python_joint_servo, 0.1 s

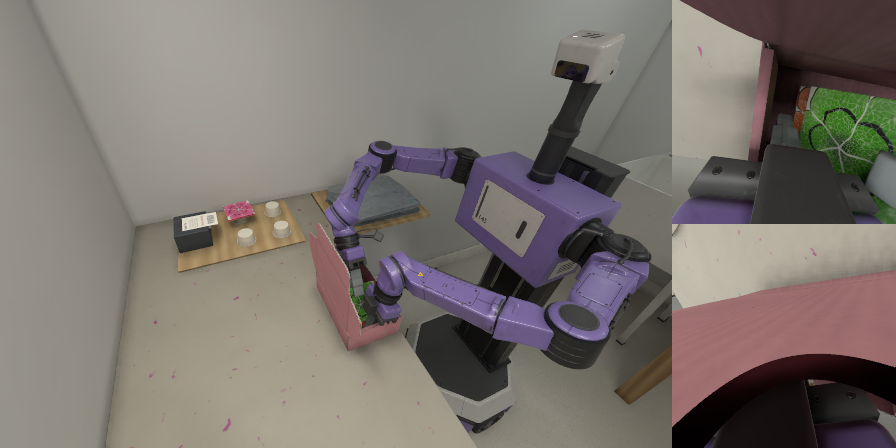R joints 96 30 81 79 -38 -70 60, 578 -17 915, 0 58 -82, 0 -82 -58, 8. L joints 90 24 82 88 -75 -91 93, 569 57 838, 24 1 -97, 0 -100 -1, 0. Torso joints 673. Base. Camera 864 459 1562, -33 -72 -61, -92 39 3
right.servo_j([1.673, 0.522, 1.410, 1.375, -0.666, -1.228, 1.041])
right.gripper.move(0.008)
left.servo_j([1.578, 0.425, 1.425, 1.534, -1.315, -1.586, 1.621])
left.gripper.move(0.000)
torso.move(0.673)
base.move(0.000, 0.000, 0.000)

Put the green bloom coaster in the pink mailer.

right.servo_j([1.682, 0.515, 1.397, 1.367, -0.654, -1.224, 1.033])
right.gripper.move(0.023)
left.servo_j([1.574, 0.423, 1.423, 1.528, -1.317, -1.583, 1.616])
torso.move(0.669)
